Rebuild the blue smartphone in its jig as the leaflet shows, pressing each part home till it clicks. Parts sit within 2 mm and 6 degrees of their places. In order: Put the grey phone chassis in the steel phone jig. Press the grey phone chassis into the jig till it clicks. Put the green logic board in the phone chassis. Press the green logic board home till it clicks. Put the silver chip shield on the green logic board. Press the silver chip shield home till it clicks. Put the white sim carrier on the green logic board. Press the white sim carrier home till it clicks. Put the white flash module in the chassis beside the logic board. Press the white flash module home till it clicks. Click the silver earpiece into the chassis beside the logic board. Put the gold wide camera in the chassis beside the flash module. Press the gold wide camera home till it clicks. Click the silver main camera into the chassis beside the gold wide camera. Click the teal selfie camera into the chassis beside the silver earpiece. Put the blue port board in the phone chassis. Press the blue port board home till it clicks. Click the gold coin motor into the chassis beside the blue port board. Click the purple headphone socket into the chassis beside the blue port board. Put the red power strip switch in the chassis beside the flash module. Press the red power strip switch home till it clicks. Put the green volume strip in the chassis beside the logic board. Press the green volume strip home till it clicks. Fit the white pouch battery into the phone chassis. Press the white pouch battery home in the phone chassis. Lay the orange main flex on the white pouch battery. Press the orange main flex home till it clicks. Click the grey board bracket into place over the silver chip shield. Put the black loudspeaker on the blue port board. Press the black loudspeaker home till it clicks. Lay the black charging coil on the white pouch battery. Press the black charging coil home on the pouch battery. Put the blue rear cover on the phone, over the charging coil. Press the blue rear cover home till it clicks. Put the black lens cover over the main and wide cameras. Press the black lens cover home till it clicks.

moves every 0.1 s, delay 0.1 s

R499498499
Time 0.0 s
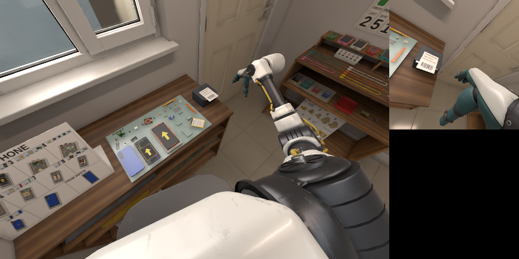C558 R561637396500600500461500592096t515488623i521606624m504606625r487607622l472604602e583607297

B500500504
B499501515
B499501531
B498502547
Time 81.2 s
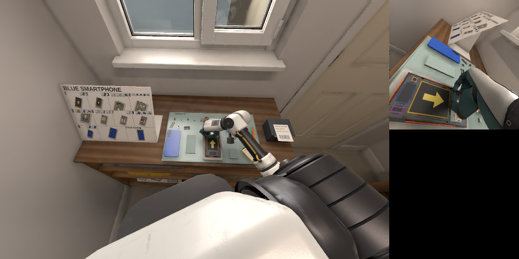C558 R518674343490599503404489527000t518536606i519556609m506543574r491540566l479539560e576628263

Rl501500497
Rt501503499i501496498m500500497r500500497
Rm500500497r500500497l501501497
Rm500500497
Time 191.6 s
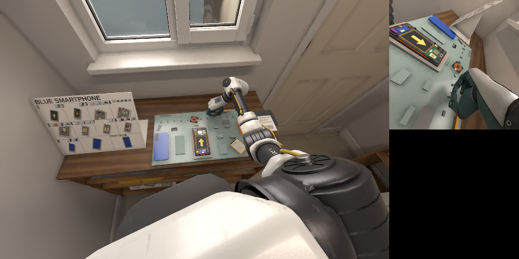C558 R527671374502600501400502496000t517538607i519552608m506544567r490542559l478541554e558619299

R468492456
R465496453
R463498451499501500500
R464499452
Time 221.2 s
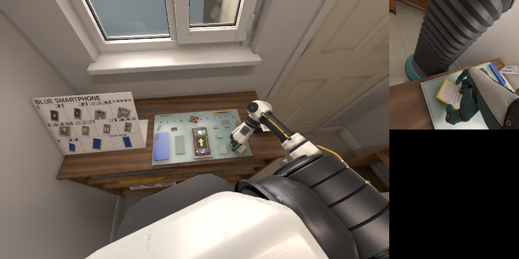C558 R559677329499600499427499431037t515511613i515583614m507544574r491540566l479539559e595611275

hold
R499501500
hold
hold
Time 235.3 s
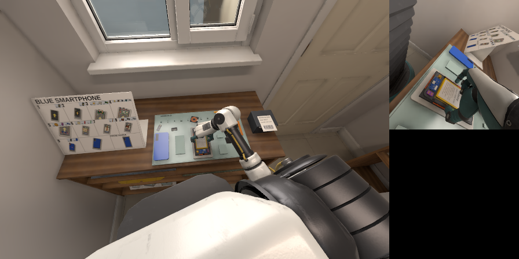C558 R511670333497600501400497491043t515508617i515586618m506544567r490541560l479540555e566632266

R522497501499500497500t500501500m500499505r500499504l500499503
R516498501m500500505r500499504l500498503
R508499500m500500503l500499503
Rm500500502r499500502
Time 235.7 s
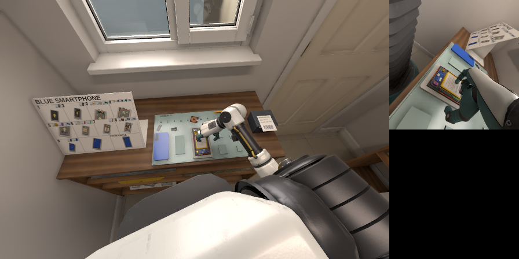C558 R518670334500600500400500491041t515508617i515585618m506544573r491540564l479539558e573628267

hold
Rr500500501
hold
R499499500
R499501501500500499500
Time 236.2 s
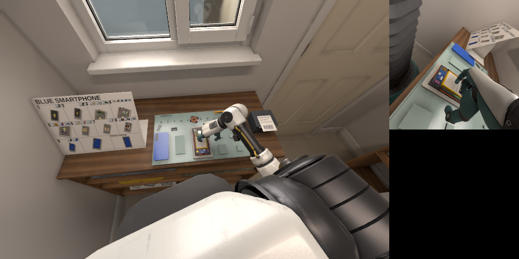C558 R519670334500600500400500491041t515508617i515585618m506543574r490540566l478539559e574628267

R499504501
R499505500
R501504499
R501505499
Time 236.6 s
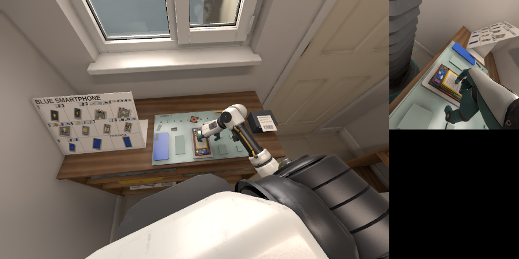C558 R519671334500600500400500491041t515508617i515585617m506543574r490540566l478539559e573629267

R501506499
R501506499
R501506499i500501502
hold
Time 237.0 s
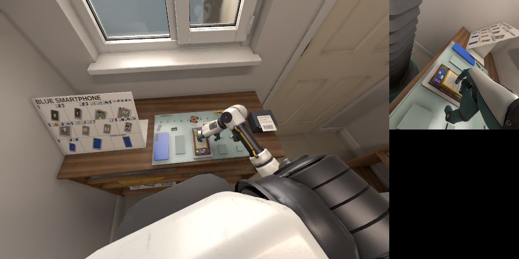C558 R519671334499600500400499490041t515508617i515585617m506543574r490540566l478539559e573629267

hold
R501503499
R501500499i499502503
R502500499
hold
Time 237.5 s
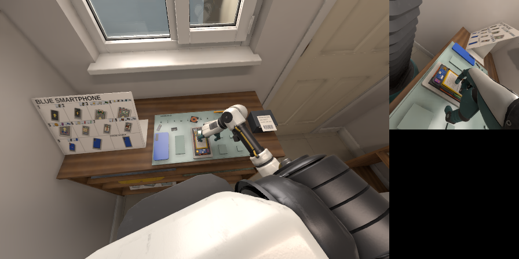C558 R519671334499600500400499490041t515508617i515585619m506543574r490540566l478539559e574628267

R502502499i500502501
Ri500501500
hold
hold
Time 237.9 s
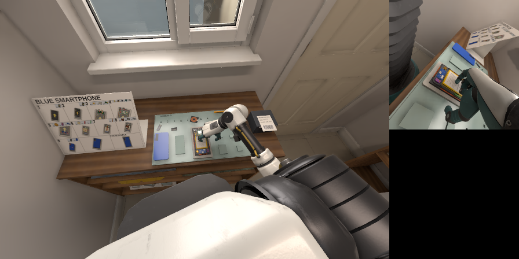C558 R520671334499600500400499491042t515508617i514587619m506543574r490540566l478539559e574628267

hold
R501501499i501499500
R501500499
Ri501498500
R501499499
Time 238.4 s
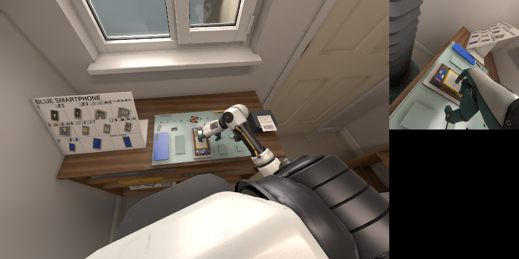C558 R520671334500600500400500491042t515508617i515588618m506543574r490540566l478539559e575628267

Ri501497500
Ri501497500
hold
Ri500498500
hold
R498498499500499500500
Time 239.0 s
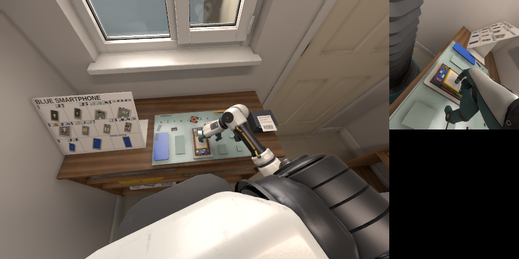C558 R520671334500600500400500491041t515508617i515585618m506543574r490540566l478539559e575628267

R496496499500498500500
R489495498
R480496496501499500500i500501500
R475498495
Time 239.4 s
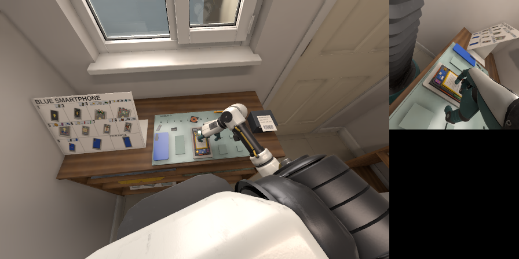C558 R517670333500600500401500489040t515508617i515584618m506543574r490540566l478539559e571630266

R475500495
R481501497
R490503498
R497504499
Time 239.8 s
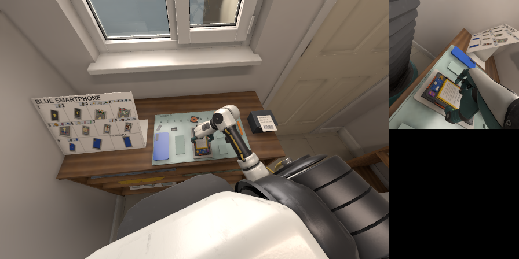C558 R510670332500600500401500489041t515508617i515585618m506543574r490540566l478539559e561634265

R500503499
R501502499
R502500500
hold
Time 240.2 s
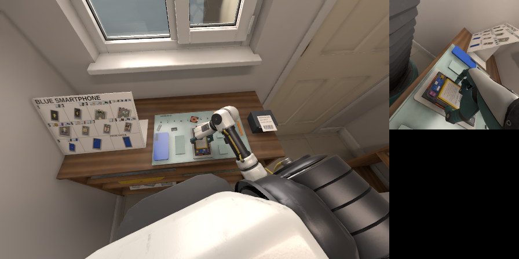C558 R510672332500600500401500489041t515508617i515586618m506543574r490540566l478539559e561634264

hold
hold
R500498500
hold
R500497500i500498499
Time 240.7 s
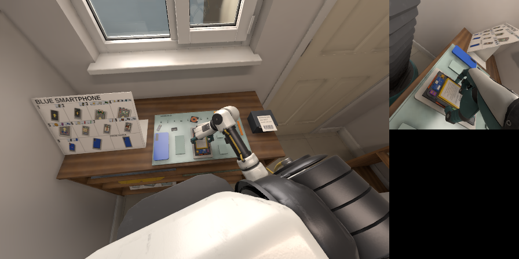C558 R511672332500600500401500489042t515508617i515587618m506543574r490540566l478539559e562633264

Ri499497499
hold
R499499499i500500501
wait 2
R500499500i500501500
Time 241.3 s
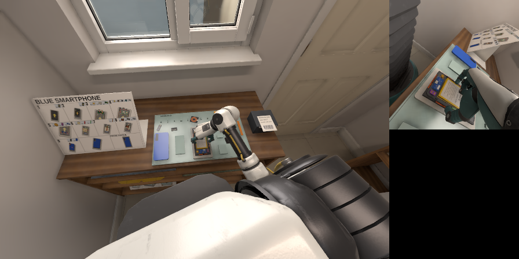C558 R511671332500600500401500489041t515508617i515585619m506543574r490540566l478539559e562633264

R501500500
hold
hold
hold
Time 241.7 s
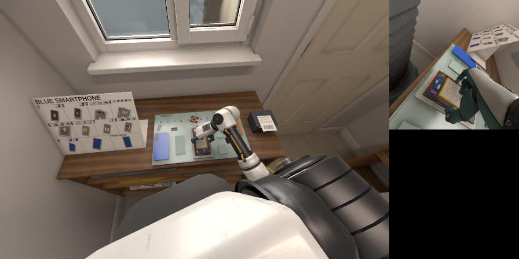C558 R511672332500600500401500489041t515508617i515586617m506543574r490540566l478539559e562633265

hold
Ri500499500
hold
Ri500499499
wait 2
R495499498t500505492i501494492
R491499496500500499500
R489499494500500495500t500504493i500495493
R490500494500500491500t500502498i499500501
R493502495500500492500t500503501i500497500m500500499r500500499l501500499
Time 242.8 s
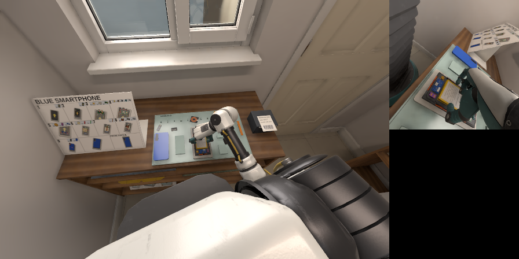C558 R509672330504600500401504489033t515514609i515579609m506543574r490540566l478539559e554635263

R497504498t501502498i501498498m500500501r499500500l501500500
R501504499t500502499i500498499m500500499r500500499
R502503500t500502499i500499500m500500497r500500498l500501498
R502501500t500502499i500499500r500500497l500500497
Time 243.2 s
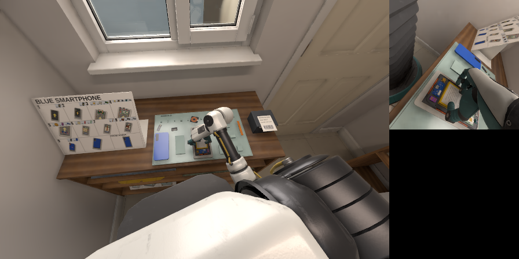C558 R508673330509600500401509489029t516516608i516578609m506543574r490540565l479539559e551636262

R502500500m500500497r500500497
Rm500500497r500500497l500501498
Rt500498499i500500498m500500504r500500502l500500503
Rr500500502
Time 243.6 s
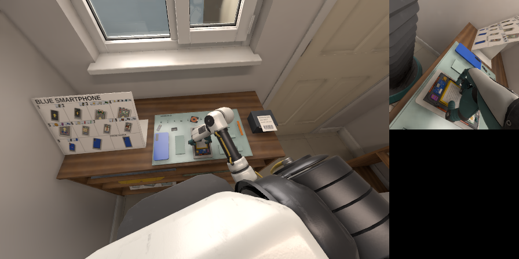C558 R509674330509600500401509489027t516518607i516577609m506544569r490540562l479540556e552636262

Rm500500504
Rr500500502
R500499499
R501498499
Ri500499500
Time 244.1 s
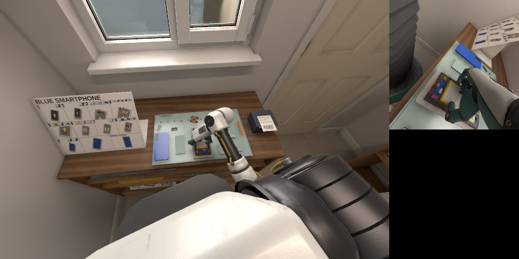C558 R509674330509600500401509489029t516516607i516578607m506543574r490540565l479539559e552636262

hold
Ri500498500
hold
Ri500497500
hold
R500499500
R501499500
Ri500496500
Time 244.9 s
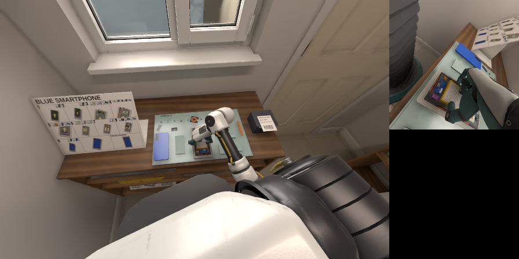C558 R510673330509600500401509489030t516516607i516579608m506543574r490540566l479539559e553636262

hold
hold
R500498501500500501500t499496504i499500506
R499497502500500502500i499501506
R499495505500501504500t500496504i500502506
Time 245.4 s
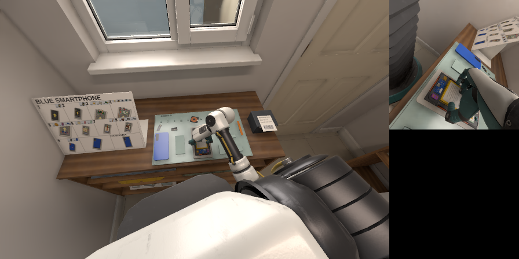C558 R510673330508600500401508488033t515513610i515579612m506543574r490540566l479539559e554636263

R499495508500501505500i500502503
R500496508500501506500
R500498507499501505500i500501500
R501501503499501504500i500500498
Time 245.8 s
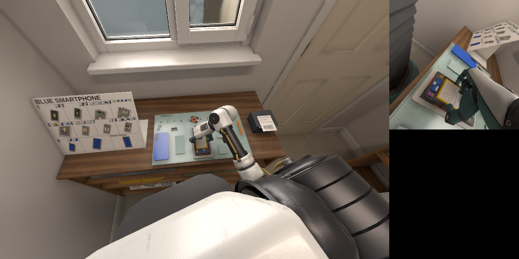C558 R509672333501600500401501490036t516512612i515582615m506543574r490540566l479539559e559634265

R500502501
R499502499i500500498
R499502499
R499501500
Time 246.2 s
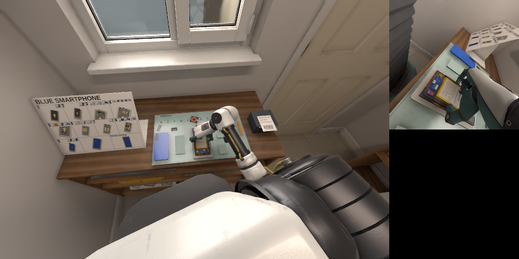C558 R510673333499600499400499490036t516512612i515581613m506543574r490540566l479539559e560634265

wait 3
Rt500502500i500499500
Rt500505500i501495499m500500499r500501499l500500499
Rt500505500i500495499m500500497r500501498l500500498
Rr500500497l501500497
Rt500504499m500500497r500500497l501501498
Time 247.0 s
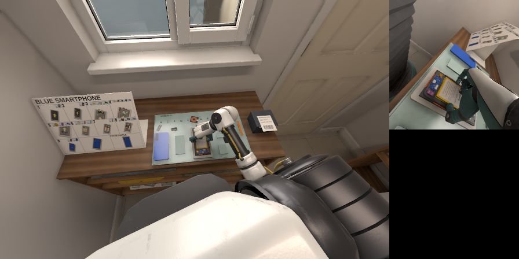C558 R510673333499600499400499490033t515513612i515580612m506543572r490541564l478539558e560634266

Rt500505499i501495499m500500497l500501498
Rt500506499i501494499m500500497r500501498l500501498
Rt500507499i501493499m500500497r500501498
Rt500508499r500501498l500501498
Rt500509498i501492498m500501498r499501498
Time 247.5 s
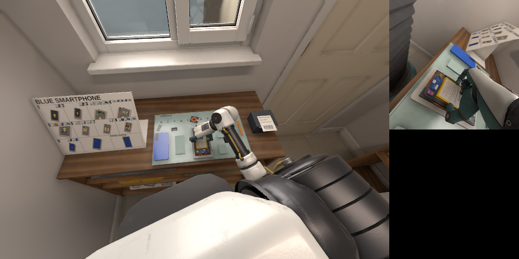C558 R510673333499600499400499490033t515513612i515580612m506544567r490542560l478541554e560634266

Ri501491498m500501498r499501498l500500498
Rt500510498i501490498m500501498r500501498l500500498
Rt500511498m500500498r500501498
Ri501489498m500500498r500501498l500501499
Rm500500498l500501499
Rr500500499
Rr500500499
hold
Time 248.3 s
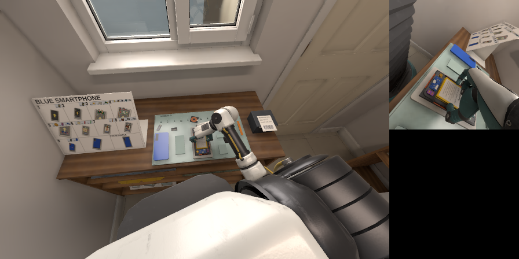C558 R510673333499600499400499490034t515513612i515580612m506545563r490543556l478542551e560634266

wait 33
R499498500
hold
R499497500
R499496499
R499495499
R499495500i502489497
hold
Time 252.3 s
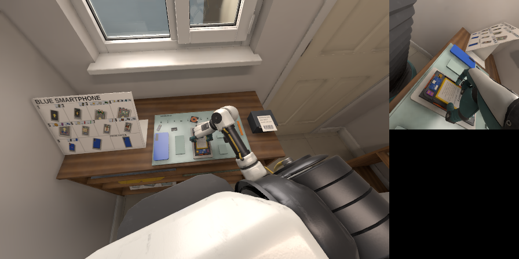C558 R509672333499600499400499490032t515514612i515578612m506545563r490543556l478542551e560634266

hold
hold
R499499499497499498500t501511498
R499500499495498496500
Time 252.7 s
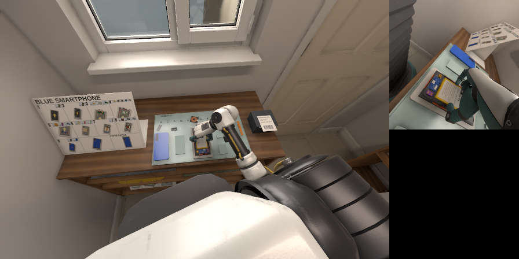C558 R510672333500600498401499490032t515514612i516578612m506545563r490543556l478542551e560634266

hold
R499501500498499498500
hold
hold
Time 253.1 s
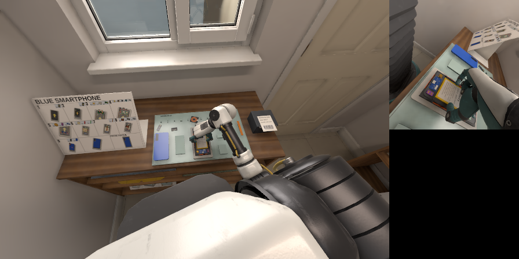C558 R510673333503600494401502488032t515514612i516578612m506545563r490543556l478542551e557634268

hold
R499500499
R499501499
hold
hold
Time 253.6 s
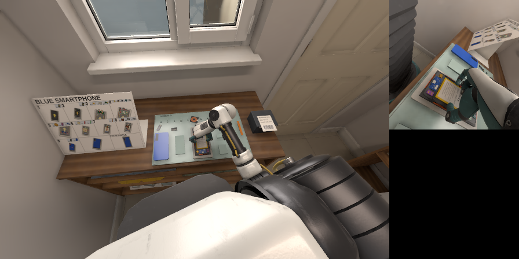C558 R510673333503600495401502488032t515514612i516578612m506545563r490543556l478542551e557634268

R500499499t501508498i501493498
R500497499t500503500i500498500
R499495499t500499502i500501502
R500493499500500500500t500497504i500502504
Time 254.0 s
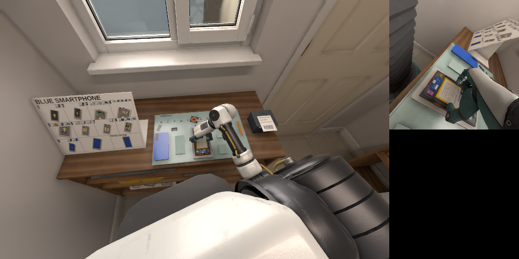C558 R510673333503600494401502488032t515514612i516579612m506545563r490543556l478542551e557634268

R504493500
R510494500502500501500t500498501i500502502m500499504r500498503l501498502
R518495501503500501500t500499500i500502501m500500506r500497504l500499503
R523496501504500502500i500502500m500500506r500498507l501498506
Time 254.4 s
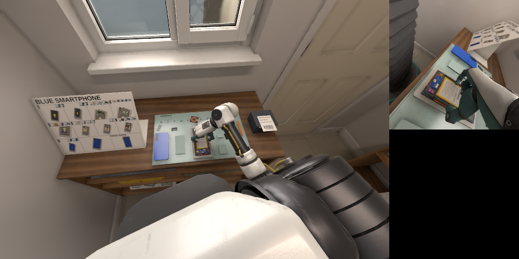C558 R513671333502600496401501488036t515511615i516581616m506544567r490541559l478540553e563632268

R519498501503500501500t500499500m500500506l500500504
R511499500502500501500i500501500m500499505r500500504l500500502
R503499500r500500502l500500502
R500498500501500500500t500499500m500500502r500500502
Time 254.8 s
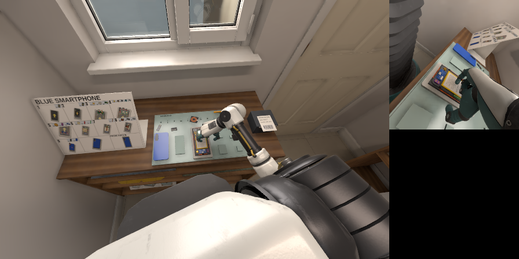C558 R518671334500600499401500488038t515510615i516583616m506543573r490540564l478540557e572629268

hold
Rr500500501l501500501
R500499499
R500501500
R501503500l500499501
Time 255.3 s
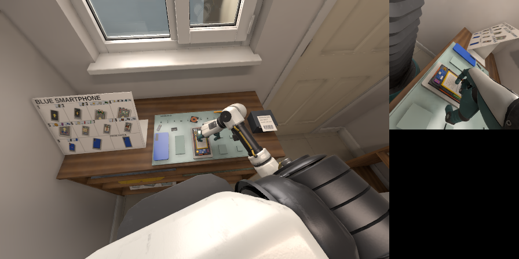C558 R519671334500600500401500488039t515510615i516583616m506544574r490540566l479540559e572629267

R500504500
R499504500
R498504500500500500500
R499506500i499501501
